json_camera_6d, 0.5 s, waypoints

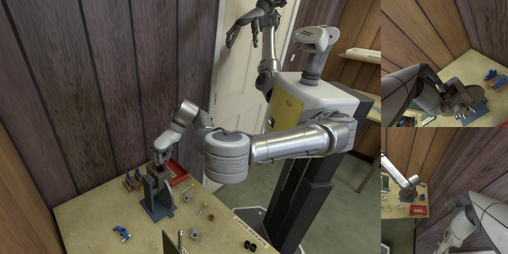R 232 -360 892, -3 85 53, -99 3 -10, 104, tips 9 -10 133, 25 112 135, 7 113 135, -11 113 131. L -116 140 827, -3 85 53, 75 -33 57, 13, tips 15 -30 134, 16 -71 136, 7 -47 80, -11 -44 71. Base. Camera 817, 3 -85 -53
{"right": {"position": [0.232, -0.360, 0.892], "rotation": [0.103, 0.532, -0.840, -0.994, 0.029, -0.103], "gripper": 0.104, "thumb": [0.009, -0.010, 0.133], "index": [0.025, 0.112, 0.135], "middle": [0.007, 0.113, 0.135], "ring": [-0.011, 0.113, 0.131]}, "left": {"position": [-0.116, 0.140, 0.827], "rotation": [-0.659, -0.420, 0.624, 0.752, -0.330, 0.571], "gripper": 0.013, "thumb": [0.015, -0.030, 0.134], "index": [0.016, -0.071, 0.136], "middle": [0.007, -0.047, 0.080], "ring": [-0.011, -0.044, 0.071]}, "base": [0.000, 0.000, 0.000]}

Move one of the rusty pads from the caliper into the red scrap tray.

{"right": {"position": [0.231, -0.360, 0.892], "rotation": [0.103, 0.532, -0.840, -0.994, 0.029, -0.103], "gripper": 0.104, "thumb": [0.009, -0.010, 0.133], "index": [0.025, 0.112, 0.135], "middle": [0.007, 0.113, 0.135], "ring": [-0.011, 0.113, 0.131]}, "left": {"position": [-0.117, 0.142, 0.829], "rotation": [-0.658, -0.420, 0.625, 0.752, -0.329, 0.571], "gripper": 0.002, "thumb": [0.017, -0.036, 0.135], "index": [0.018, -0.061, 0.136], "middle": [0.007, -0.047, 0.081], "ring": [-0.011, -0.044, 0.071]}, "base": [0.000, 0.000, 0.000]}
